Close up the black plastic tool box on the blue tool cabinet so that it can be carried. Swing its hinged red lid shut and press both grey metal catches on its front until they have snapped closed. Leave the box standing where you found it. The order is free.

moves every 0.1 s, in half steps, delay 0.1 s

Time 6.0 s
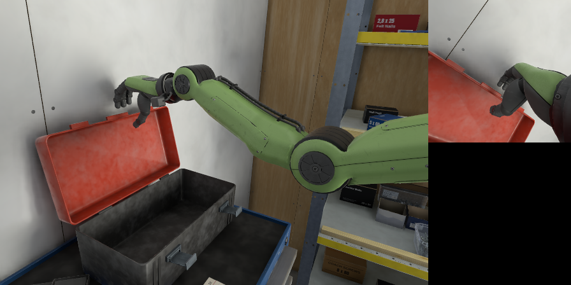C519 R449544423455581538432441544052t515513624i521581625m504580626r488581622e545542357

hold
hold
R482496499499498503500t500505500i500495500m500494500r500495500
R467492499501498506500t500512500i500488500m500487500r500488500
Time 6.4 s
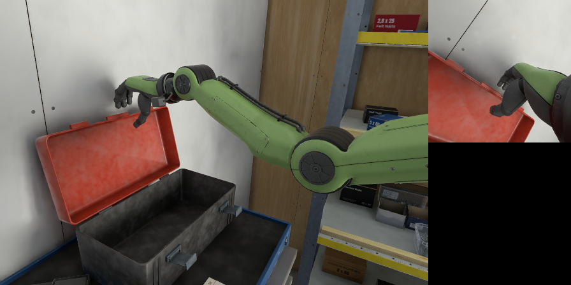C519 R448544424455581538432441545052t515513624i521581625m504580626r488581622e545542357

R467492499501498506500t500512500i500488500m500487500r500488500
R478500499500498504500t500510500i500493500m500494500r500495500
R490508498499500503500t500503500i500495500m500497500r500496500
R499516498499500503500t500499500i500499500r500497500
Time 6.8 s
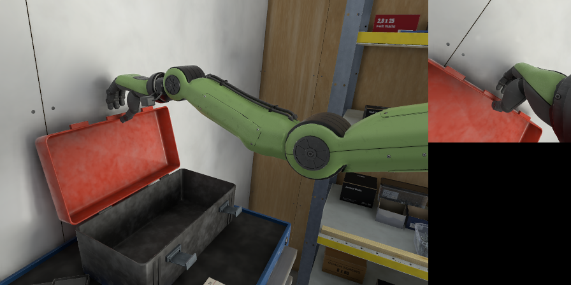C519 R442543423452579537434439544028t515525625i521569625m504568626r488570622e542536357

R501518497t501504499i500497499m500497499r500492500
R503514497t501508498i500495499m500497499r500499500
R514502492497500499500t501509498m500497499
R526494484497502497500t500499500i500501500m500501500
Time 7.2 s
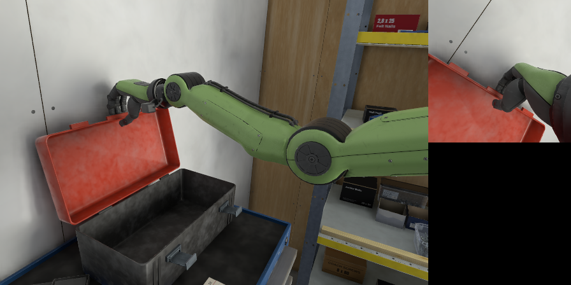C519 R443546423451579537435439544019t516530623i521564625m504565625r488565622e543538356

R538486477497502497500i500503501
R549486472497502499500
R557486466496502500500
R562490462496502500500
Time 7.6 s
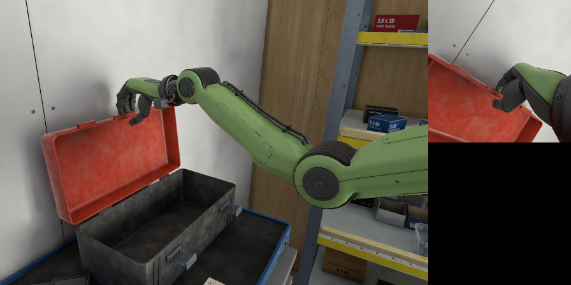C519 R451543418452580536434440546024t515528624i521567626m504568626r488567622e547547354

R560496463496502502500
R557502466496502502500
R552506469497502503500t500499501
R548508470500502504500m501498500
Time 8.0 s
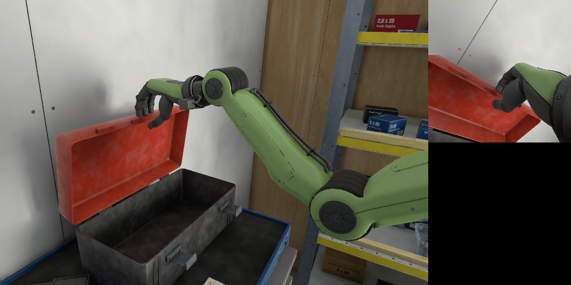C519 R464543410452581534436441549024t515528624i521567626m504567625r488567622e554559351

R546512471501502508500
R543516473502502510500
R540518476504500514500
R536520478507500517500
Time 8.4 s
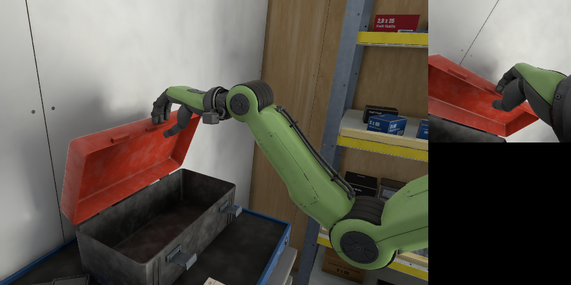C519 R474545404447577536441436549025t515527625i521567626m505566626r488567622e562569347

R532524479513498520500m499500500
R528524484514498522500
R518516490508498514500
hold
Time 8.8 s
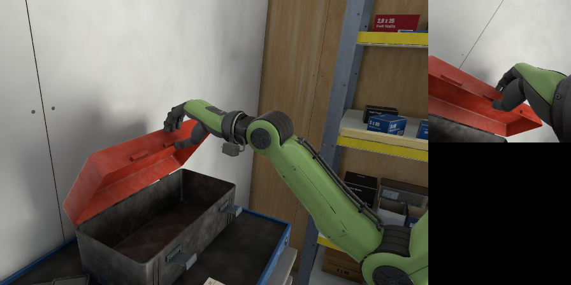C519 R480550400437565541450425543025t515526625i521567626m504566625r488567622e574579341

hold
R497500499500500500500t499502499
Rt499500499i500501500m500503500r500502500
R502502499505500502500t500491499i500510500m500511500r500510500
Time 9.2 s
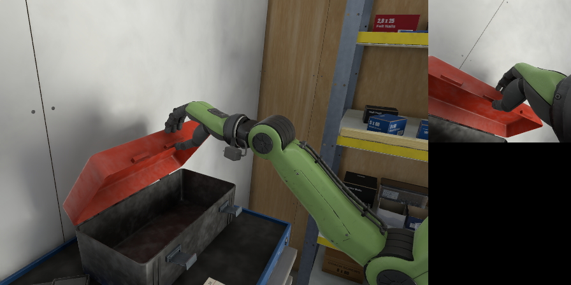C519 R480550400436565542451424543025t515526625i521567626m504566625r488567622e575580340

R504504498509498505500t500480499i500518500m500518500r500514500
R508510494512498508500t500471499i500523500m500522500r500520500
R511514491512498508500t500473498m500516500r500517500
R515520489511498506500t501481498
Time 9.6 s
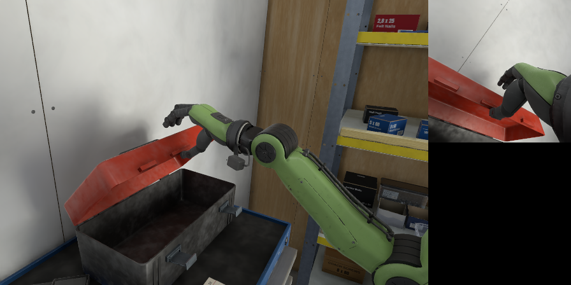C519 R482551399433559545454419537069t514503624i521587626m504586626r487585622e578581339

R517520488512498508500t502491498
R520526487510498509500t503499500
R524534485508498509500t502504501
R525542483508498509500t501506502
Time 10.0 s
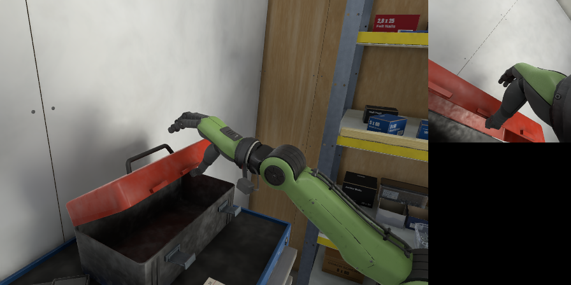C519 R485556397429552549458414530088t516489622i521592626m504591626r487592622e585585335

R525548483506496508500t500509502
R522554486503496507500t500509501
R519556488503496507500t500509501
R517556488505498507500t500508500
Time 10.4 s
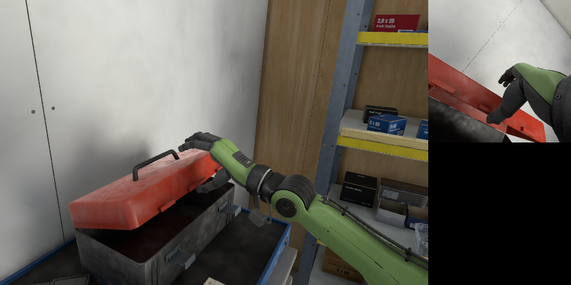C519 R491566393425545549463411525080t515497624i521592626m504592626r487592622e595588330

R514550492504498505500t500507501
R508542494502498504500
R507534495
R505528496501500502500t500505500
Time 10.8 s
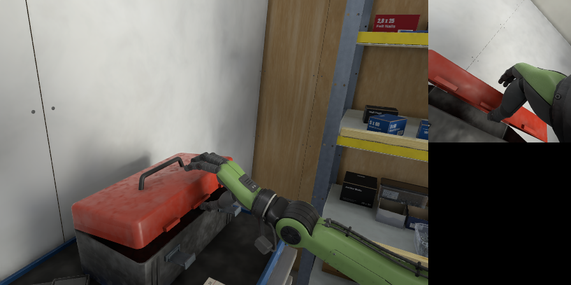C519 R494577392423541549465409523075t515501624i521592626m504592626r487592622e601590326

R503524497
R502520499
R502516499
R502512499
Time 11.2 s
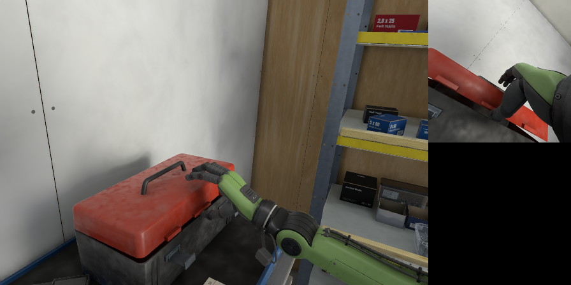C519 R494581391423541549466409522074t515503624i521592626m504592626r487592622e602590326

R501508497t500502501
R501506497
R502508499
R502506499
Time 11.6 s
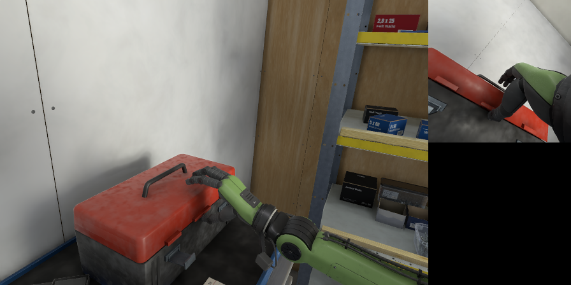C519 R494583391423541549466409522075t515502624i521592626m504592626r487592622e602590325

R502504499
R507506495500500500500
R514506492
R520504491500498500500t500499500
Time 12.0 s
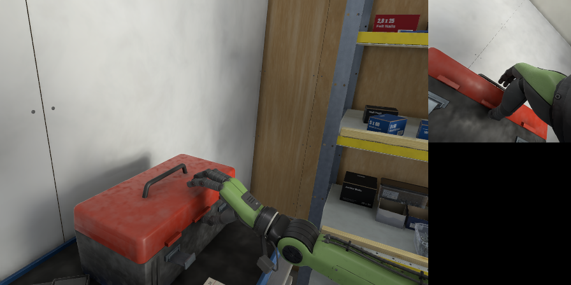C519 R495585390423541549466409522072t515504625i521592626m504592626r487592622e603590325

R527502493t500498500
R535502496500496500500
R539502498500496500500t500498500
R529500501
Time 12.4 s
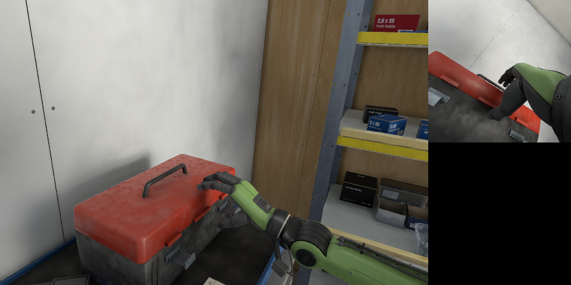C519 R502585389422541547465409521074t515503625i521592626m504592626r487592622e609590325

R513500499500498500500
hold
hold
R498500501
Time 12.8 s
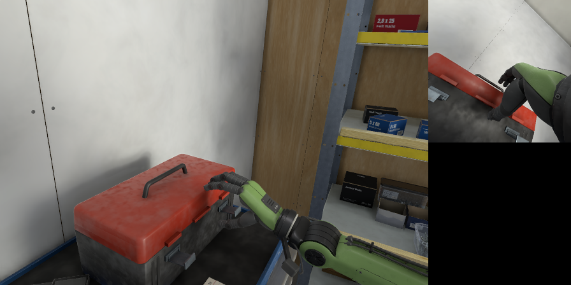C519 R504585389421541546465409521075t515502625i521592626m504592626r487592622e614590326

hold
R501500502
R502500504
hold
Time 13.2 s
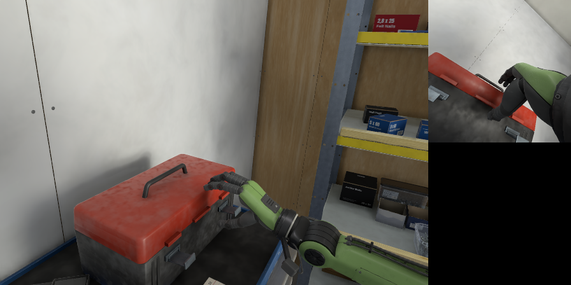C519 R504585389421541546465409521075t515502625i521592626m504592626r487592622e613590326

hold
R500502500t500499500m500499500
R508520503t500507500i500492500m500491500r500492500
R514540507503498501500t500510500i500489500m500489500r500489500
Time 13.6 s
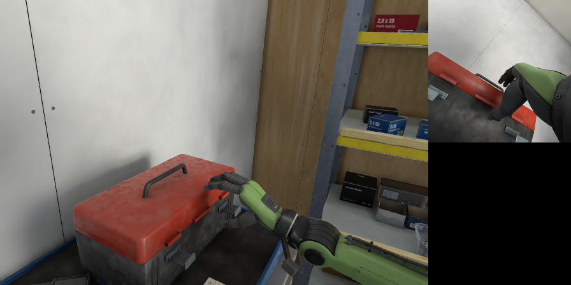C519 R505586390421540546465409520075t515502625i521592626m504591626r487592622e614590326

R519546514i500490500m500495500
R520540520501498502500t500502500i500496500m500496500
R523532527501496502500t500502500i500498500r500498500
R524524531503496503500t500502500
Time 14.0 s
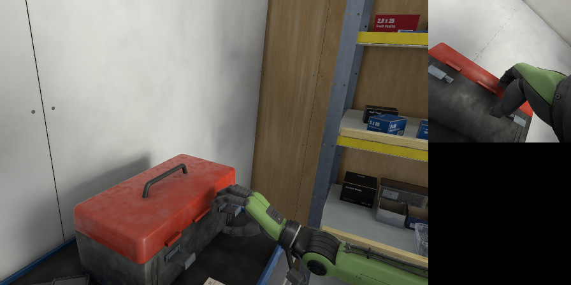C519 R509595393420539545466408519056t515510625i521581626m504582626r487582622e616589328

R524514535504496505500
R525508542503496503500t500501499i500498499m500499499
R524498546503496503500t500505499i500496499m500498499
R522490545503496501500t500501500i500501500m501500500
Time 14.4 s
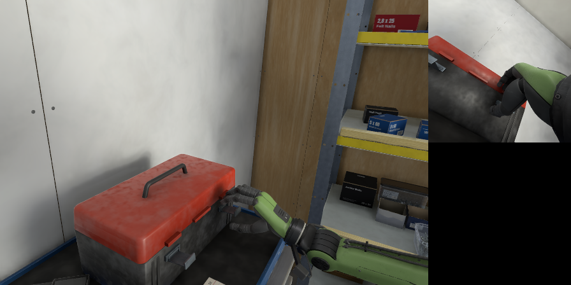C519 R514597401417536543467407515052t515513624i521579625m504580625r488581622e619587336

R513478536496498495500m500501500
R503468523491502489500
R494462511492504486500
R490462507493506488500
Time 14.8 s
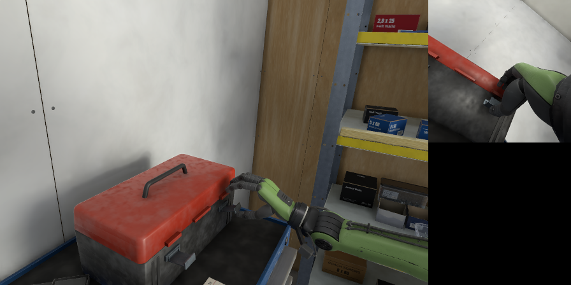C519 R517592408419541541463409518053t516512625i521581626m504580625r488581622e623584343

R486464508493506490500t499501499
R482468510495508489500
R481476511492512486500t498502499
R479482511488516483500
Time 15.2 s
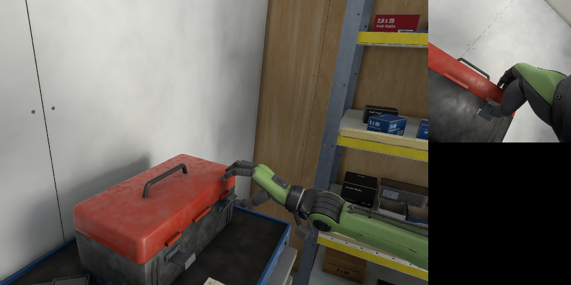C519 R514586410425550543456414525053t515512624i521581626m504580625r488581622e623582346

R481488511487516480500t499502500
R484496509486518478500
R487500510483518475500
R489500509483516477500t501500501
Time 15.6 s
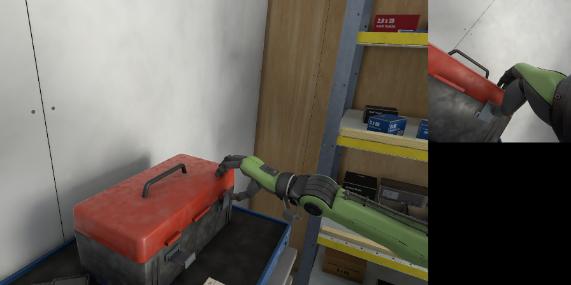C519 R511584412439565545448424539051t514514624i521581626m504580625r488581622e618583346

R493502505489510485500
R497506503495504493500t501499500i500499500
R501506502
Rm500498501
